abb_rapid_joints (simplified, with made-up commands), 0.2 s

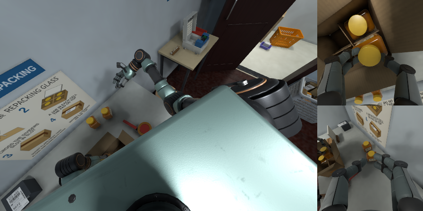R joints 29 -1 75 53 -91 23, 594 -37 318, 12 82 -57, 97 -21 -10, 16, tips 0 -17 145, 12 16 147, -12 16 147. L joints -28 11 126 10 -98 -94, 264 268 152, -1 0 -100, 18 98 0, 43, tips 0 30 145, 12 -30 146, -12 -30 146. Torso joints 880. Base. Camera 105 -33 860, 37 -24 -90, -54 -84 0
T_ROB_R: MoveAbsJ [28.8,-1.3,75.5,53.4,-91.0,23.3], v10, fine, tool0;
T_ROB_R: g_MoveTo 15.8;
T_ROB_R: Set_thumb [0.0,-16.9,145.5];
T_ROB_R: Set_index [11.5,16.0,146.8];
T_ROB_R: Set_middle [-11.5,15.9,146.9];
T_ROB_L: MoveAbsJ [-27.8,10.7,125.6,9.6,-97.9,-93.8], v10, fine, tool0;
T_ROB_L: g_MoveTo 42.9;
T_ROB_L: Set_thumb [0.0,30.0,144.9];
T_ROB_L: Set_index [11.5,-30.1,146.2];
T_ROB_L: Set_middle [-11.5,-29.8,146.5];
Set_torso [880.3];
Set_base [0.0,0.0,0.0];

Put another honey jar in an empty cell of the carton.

T_ROB_R: g_MoveTo 15.9;
T_ROB_R: Set_thumb [0.0,-17.0,145.5];
T_ROB_R: Set_index [11.5,16.1,146.8];
T_ROB_R: Set_middle [-11.5,16.0,146.9];
T_ROB_L: MoveAbsJ [-27.9,9.0,119.6,8.0,-91.8,-95.7], v200, fine, tool0;
T_ROB_L: g_MoveTo 27.9;
T_ROB_L: Set_thumb [0.0,6.3,136.9];
T_ROB_L: Set_index [11.5,-11.5,141.4];
T_ROB_L: Set_middle [-11.5,-10.8,141.4];
Set_base [-0.1,0.1,0.0];
